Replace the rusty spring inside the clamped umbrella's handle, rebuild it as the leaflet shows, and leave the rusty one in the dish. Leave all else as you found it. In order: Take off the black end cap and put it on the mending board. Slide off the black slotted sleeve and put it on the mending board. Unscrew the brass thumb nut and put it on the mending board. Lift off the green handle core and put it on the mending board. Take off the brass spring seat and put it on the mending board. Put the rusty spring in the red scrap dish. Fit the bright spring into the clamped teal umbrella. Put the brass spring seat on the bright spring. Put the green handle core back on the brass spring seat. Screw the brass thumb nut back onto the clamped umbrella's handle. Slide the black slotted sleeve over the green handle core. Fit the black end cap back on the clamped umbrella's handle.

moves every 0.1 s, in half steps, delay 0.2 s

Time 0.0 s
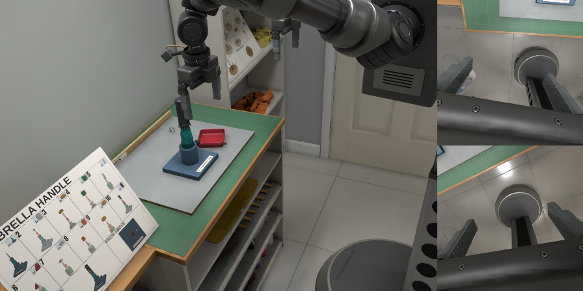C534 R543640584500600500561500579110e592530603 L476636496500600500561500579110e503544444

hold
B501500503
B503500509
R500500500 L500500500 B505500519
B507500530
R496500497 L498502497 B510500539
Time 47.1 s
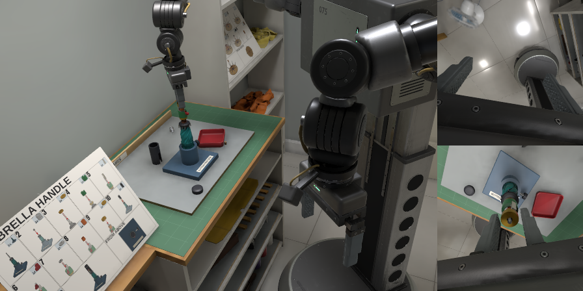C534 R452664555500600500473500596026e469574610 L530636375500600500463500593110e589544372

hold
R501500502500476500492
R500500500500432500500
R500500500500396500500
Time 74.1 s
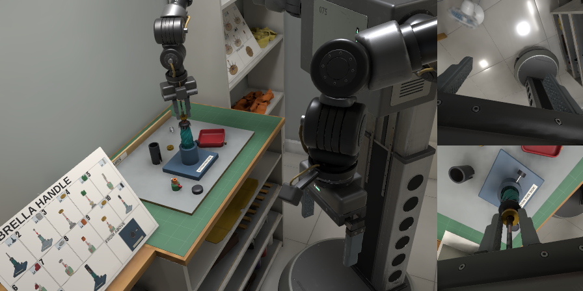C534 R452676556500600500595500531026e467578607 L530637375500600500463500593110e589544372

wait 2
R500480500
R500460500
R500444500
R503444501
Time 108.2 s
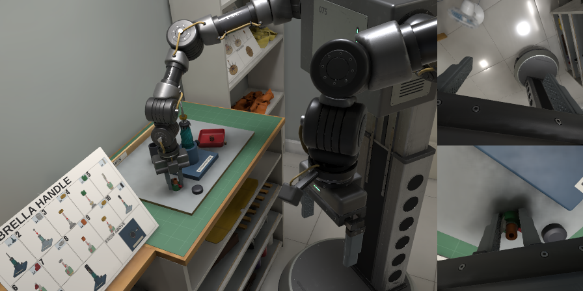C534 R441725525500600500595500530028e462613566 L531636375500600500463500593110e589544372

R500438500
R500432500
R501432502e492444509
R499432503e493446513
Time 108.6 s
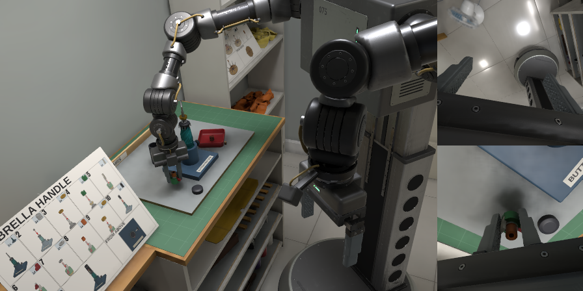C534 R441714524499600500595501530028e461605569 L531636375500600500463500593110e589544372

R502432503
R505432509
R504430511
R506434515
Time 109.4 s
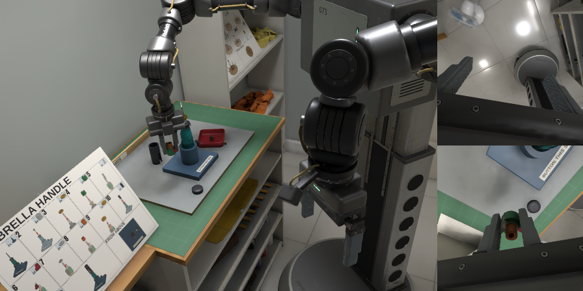C534 R442687528499600500595501530028e460585579 L531636375500600500463500593110e589544372

R509438529
R510440531
R511440533
R511442533
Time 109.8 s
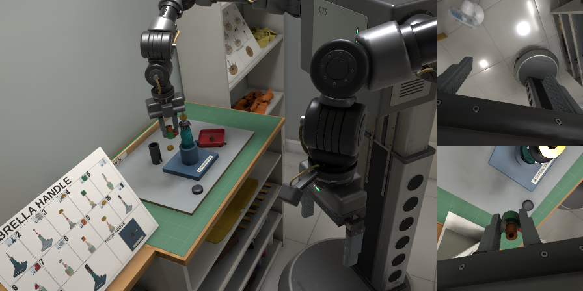C534 R444675534499600500595501530028e462577587 L531636375500600500463500593110e589544372

R510440531e517454534
R511440533
R512442534
R516456541
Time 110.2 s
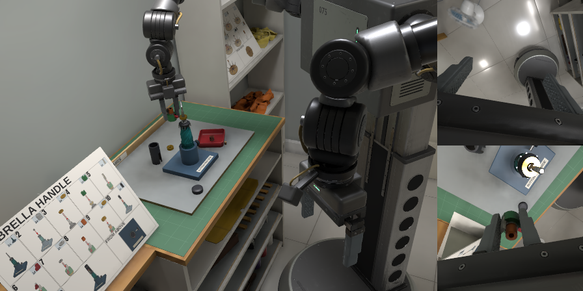C534 R446663540499600500595501530028e465568595 L530636375500600500463500593110e589544372

R517470550
R519490554
R518508552
R514516541
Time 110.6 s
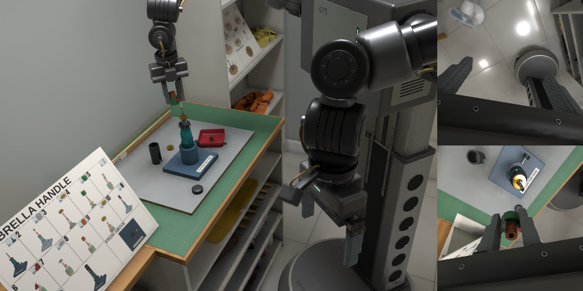C534 R450655550499600500595501530028e469565605 L531637375500600500463500593110e589544372

R509516529
R506510515
hold
hold
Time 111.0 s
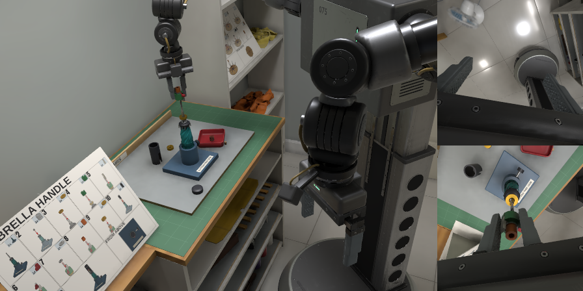C534 R452657557500600500595500530028e471567611 L530636375500600500463500593110e589544372

hold
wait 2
R498498501
hold
hold
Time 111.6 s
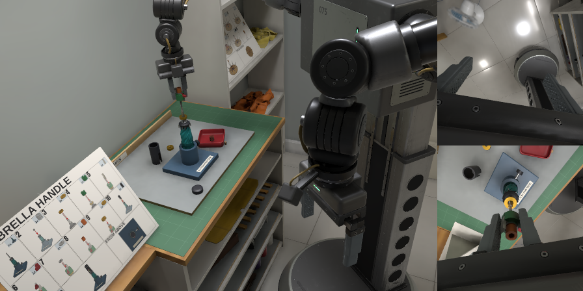C534 R452658557500600500595500530028e471567611 L530636375500600500463500593110e589544372

hold
R500504500
R500508500
R500516500
R500520500
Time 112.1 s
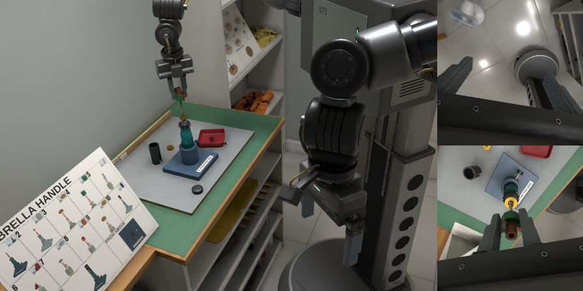C534 R452659557500600500595500530028e471568611 L531636375500600500463500593110e589544372

R501524502
R501526502
R500526500
R500526500
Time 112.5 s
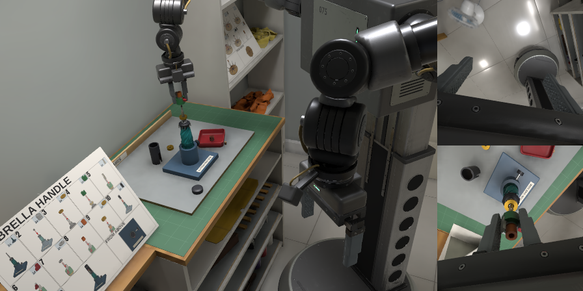C534 R452663557500600500595500530028e470570610 L530636375500600500463500593110e589544372

R500524500
R500524500
R500526500
R500524500
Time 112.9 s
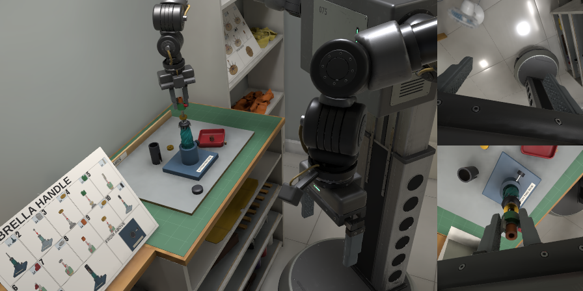C534 R452669557500600500595500530028e469574610 L531636375500600500463500593110e589544372

R500516500
hold
hold
hold
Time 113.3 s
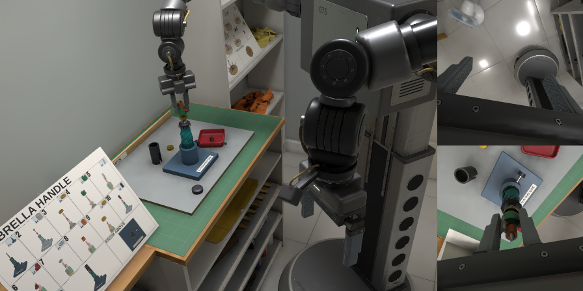C534 R452671557500600500595500530028e468576609 L530636375500600500463500593110e589544372

R501506502
R501514502
R500516500
R500512500
R500506500
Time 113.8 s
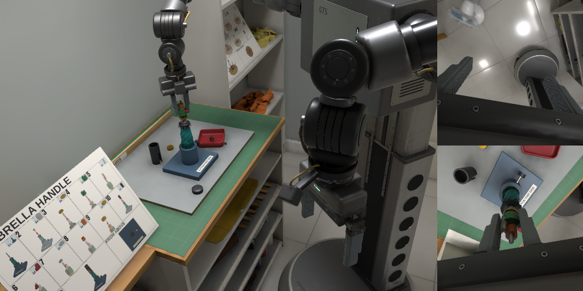C534 R452673557500600500595500530028e468577609 L531636375500600500463500593110e589544372

hold
hold
R500502500500500500515
hold
hold
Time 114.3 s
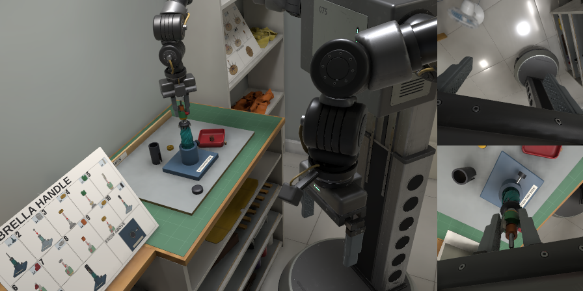C534 R452674557500600500595500530028e468577609 L531636375500600500463500593110e589544372

hold
R500486500
R500464500e506472503
R500438500e511456503
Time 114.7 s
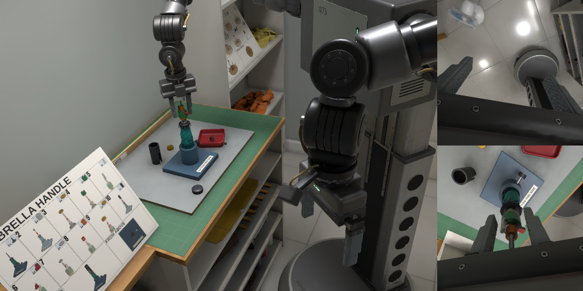C534 R452674557500600500595500530043e468577609 L530637375500600500463500593110e589544372

R502418499
R495410507
R482416526
R466454546
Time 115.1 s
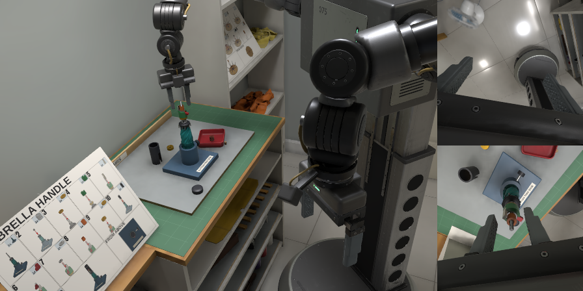C534 R451659557499600500595501530043e471568611 L531637375500600500463500593110e589544372

R452510561
R449562568502500499494
R454592560
R459604550e492554509
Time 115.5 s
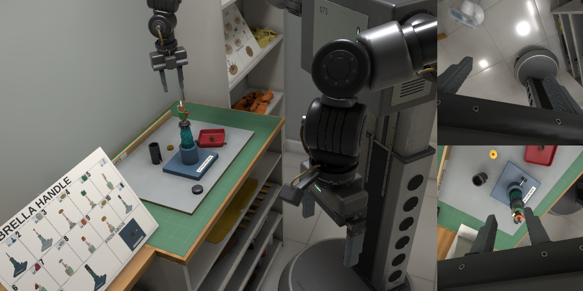C534 R445656566500600500595500530043e473569617 L531636375500600500463500593110e589544372

R462608547e491564508
R465608545e490572503
R469612543
R474614535
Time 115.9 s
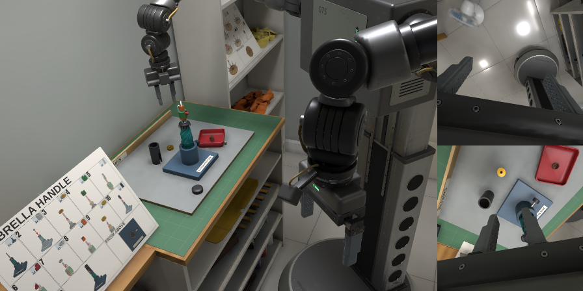C534 R436676576500600500595500530037e471582618 L530636375500600500463500593110e589544372

R479616528
R485618518
R492620509
R497606502
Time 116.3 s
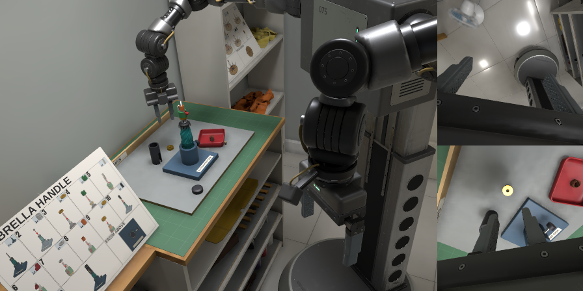C534 R431699583500600500595499530037e469595615 L530636375500600500463500593110e589544372

R500582500
R502552499
R502524499
hold
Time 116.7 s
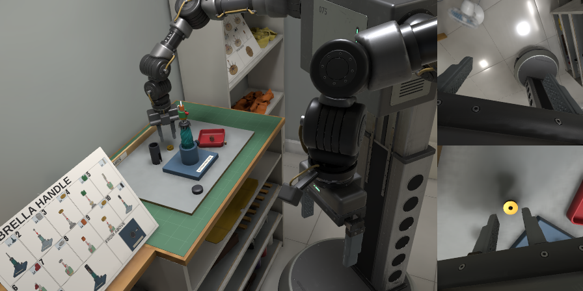C534 R430718584500600500595500530037e468607609 L530637375500600500463500593110e589544372

hold
hold
hold
R500514500
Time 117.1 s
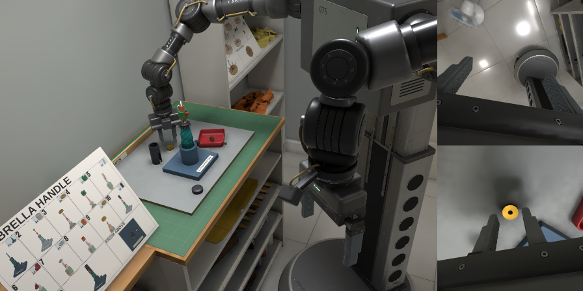C534 R431720584500600500595500530037e468607609 L531636375500600500463500593110e589544372

R500526500
R503532501
R500524500
R500516500
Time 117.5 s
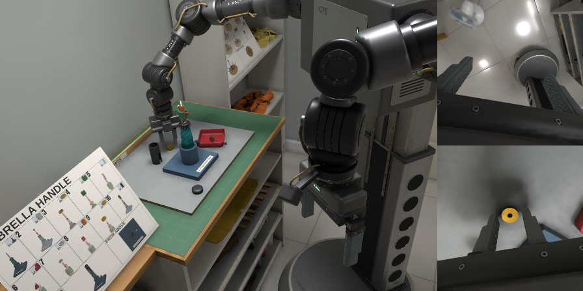C534 R431725584500600500595500530037e468610608 L530636375500600500463500593110e589544372

hold
R500500500
R501498502500500500482
hold
R500500500
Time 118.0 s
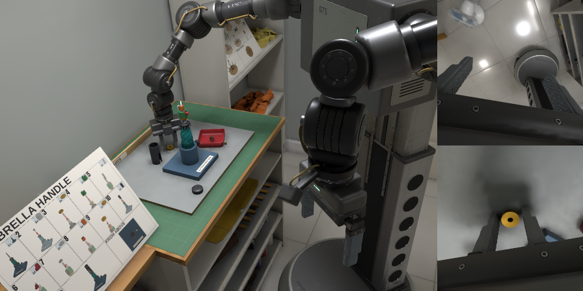C534 R431726584500600500595500530037e468612607 L531636375500600500463500593110e589544372

hold
hold
hold
R500480500500500500492
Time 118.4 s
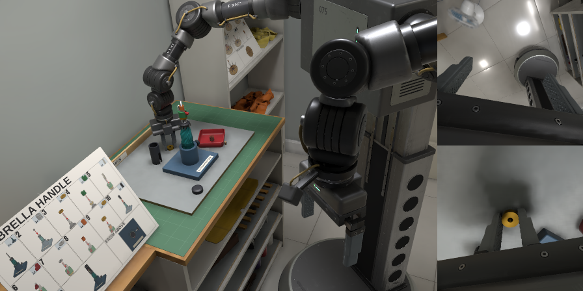C534 R431726584500600500595500530025e468612607 L531636375500600500463500593110e589544372

R500456500500498500500
R500428500500488500500
R502412499499476498500
R502394499499470498500
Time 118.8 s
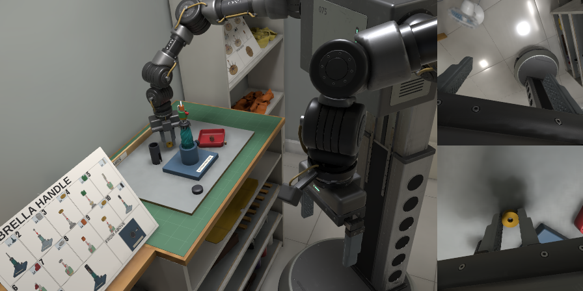C534 R431718584500600500594500533025e468606610 L530637375500600500463500593110e589544372

R502386499500466500500e507416528
R506380494500464500500
R509378488502462499500
R519384476501464497500
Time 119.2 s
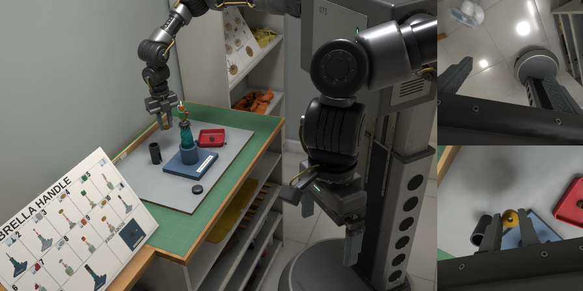C534 R431696584499600500584501554025e470590616 L530637375500600500463500593110e589544372

R524390466501464497500
R534396454500464500500
R539398446500462500500
R545404441500462500500
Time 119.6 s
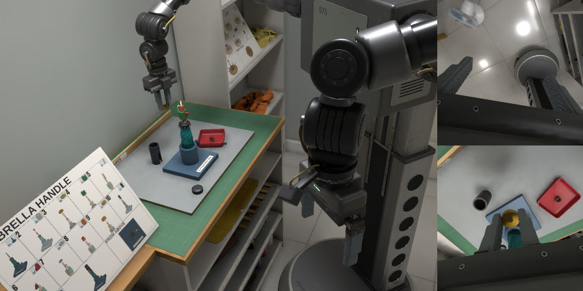C534 R437671576499600500566501575025e473577619 L530636375500600500463500593110e589544372

R547412437501464497500
R552442429501464497500e496454468
R553476427501464497500e487468457
R544504436500470500500
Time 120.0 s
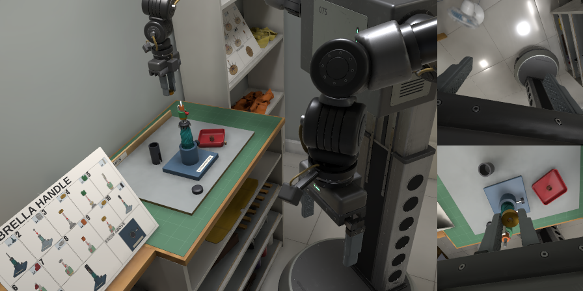C534 R447656563500600500545500590025e473566615 L531636375500600500463500593110e589544372

R532514455500480500500
R517514477
hold
hold
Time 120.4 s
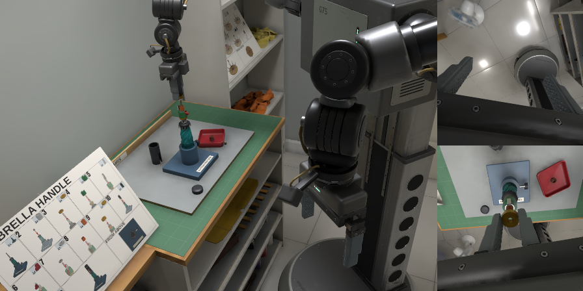C534 R452658555500600501533500594025e471565608 L530637375500600500463500593110e589544372

hold
hold
R500506500
R500514500
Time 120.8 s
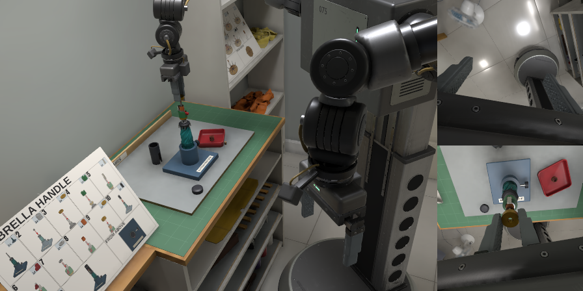C534 R452658556500600500533500594025e471565609 L531636375500600500463500593110e589544372

R500520500
R498520501
R500520500
R500518500
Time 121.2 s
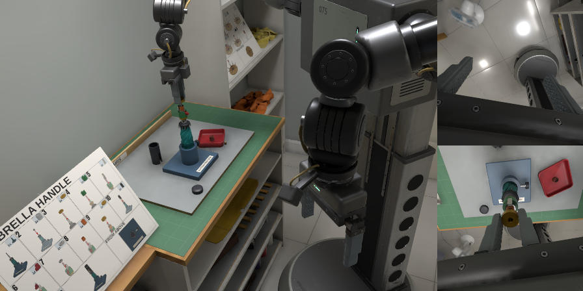C534 R452662556500600500533500594025e470567608 L530636375500600500463500593110e589544372

hold
R501504502500506500500
R500502500500546500500
R501504502500588500500
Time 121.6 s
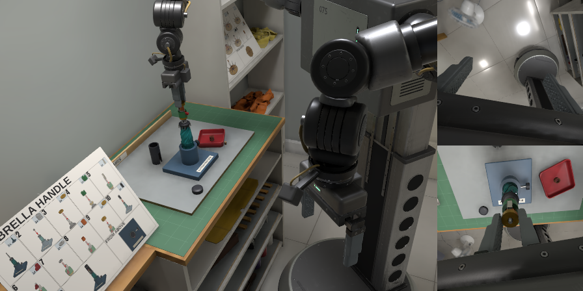C534 R452664555500600500535500594025e469569608 L531636375500600500463500593110e589544372

R501502502500612500500e500508504
R500502500500620500500
R500502500500620500500
R500502500498620501500e499510503
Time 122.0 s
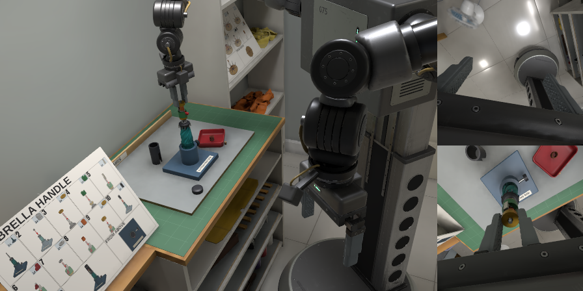C534 R452664556500600500586500550025e469570609 L531637375500600500463500593110e589544372

R500504500498622501500
R500504500500622500500
R499502498500620500500
R499502498500620500500e499506503
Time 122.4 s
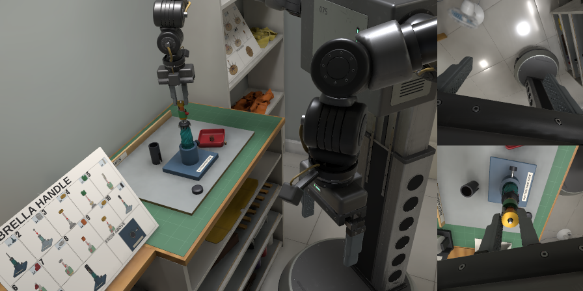C534 R453664556500600500592500461025e469572610 L531636375500600500463500593110e589544372

R499502498500620500500
R499502498500618500500
R497502499500620500500e500492496
R497502499500622500500
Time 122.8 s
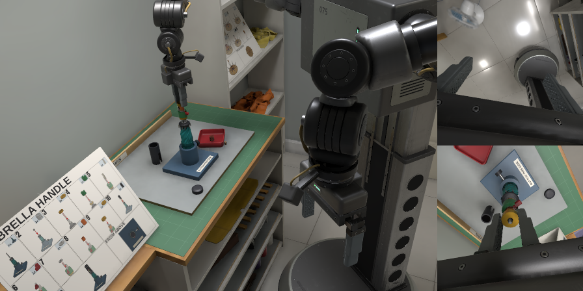C534 R453664555500600500534500406025e469574610 L531636375500600500463500593110e589544372

R497502499500620500500e500494496
R497502499500620500500
R497502499500618500500
R496502500500618500500
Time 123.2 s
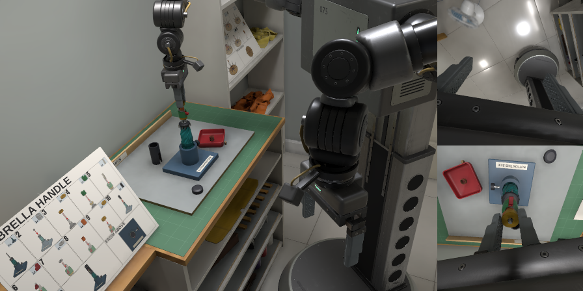C534 R453664555500600500463500407025e469573610 L531637375500600500463500593110e589544372

R496502500500620500500e501492497
R497502502500620500500e502486495
R497502502501620502500
R497502502500622500500
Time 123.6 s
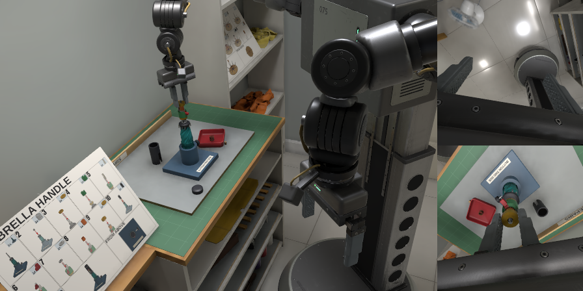C534 R452664555500600500404500473025e469573609 L531636375500600500463500593110e589544372

R497502502500622500500e499508503
R498502501500620500500
R499502503500620500500e501490493
R499502503500618500500
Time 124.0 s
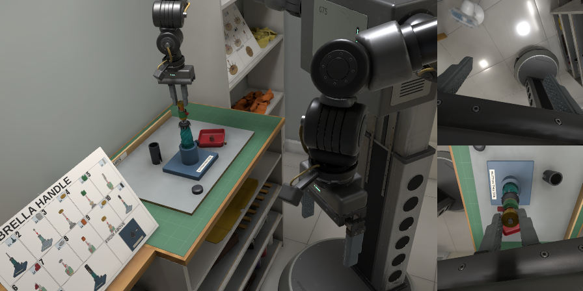C534 R452664555500600500415500553025e469574610 L531636375500600500463500593110e589544372

R499502503500620500500e501496497
R499502503500612500500
R499502503500574500500
R501502502500530500500
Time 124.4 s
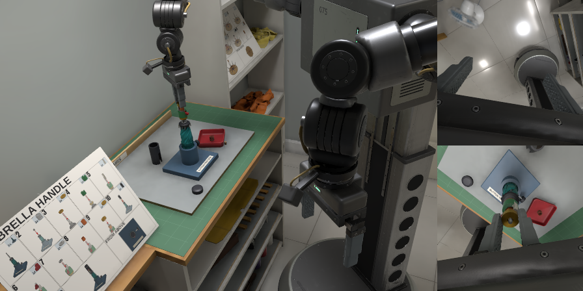C534 R452664555500600500478500597025e469573610 L531637375500600500463500593110e589544372

hold
hold
R501502502499500498510
R501502502500500500508
hold
